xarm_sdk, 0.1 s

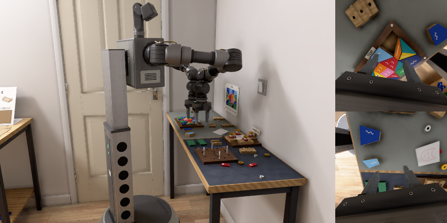R 369 -201 93, 0 -3 -100, 100 -3 0, 64. L 431 14 71, 0 1 -100, -98 -17 0, 68. Base. Camera -476 -1504 527, 41 88 -23, 90 -43 -1
right.set_servo_cartesian([369.0, -201.0, 93.1, 179.8, 1.6, 88.2])
right.set_gripper_position(497)
left.set_servo_cartesian([430.5, 13.6, 71.3, -179.8, 0.3, -80.0])
left.set_gripper_position(525)
base.move(0.0, 0.0, 0.0)

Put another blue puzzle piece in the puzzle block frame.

right.set_servo_cartesian([350.3, -194.7, 92.4, 179.9, 4.2, 96.3])
left.set_servo_cartesian([460.9, 52.4, 84.0, -179.8, 0.3, -80.0])
left.set_gripper_position(693)
